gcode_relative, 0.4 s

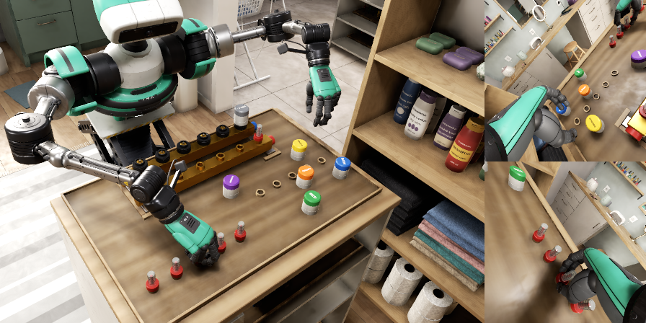R 713 -168 896, 0 0 -100, 86 51 0, 19, tips 16 31 124, 24 65 125, 6 66 125, -10 41 58, -21 40 53. L 575 307 1023, 0 -1 -100, -94 33 0, 47, tips 15 -16 124, 24 -78 125, 6 -78 125, -10 -40 66, -21 -39 59. Base. Camera 1216 -487 1707, -57 49 -66, 60 80 6

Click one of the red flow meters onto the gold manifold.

T1 G91 G1 X-28.6 Y18.0 Z38.6 A0.0 B0.0 C0.0 S4.0
T1 M100 (thumb) -0.8 2.4 -0.7
T1 M100 (index) 0.2 -1.3 0.1
T1 M100 (middle) 0.1 -1.2 -0.6
T1 M100 (ring) 0.1 0.9 -1.4
T1 M100 (little) -0.4 1.0 -1.3
T2 G91 G1 X0.0 Y0.0 Z0.0 A0.0 B0.0 C0.0 S47.5
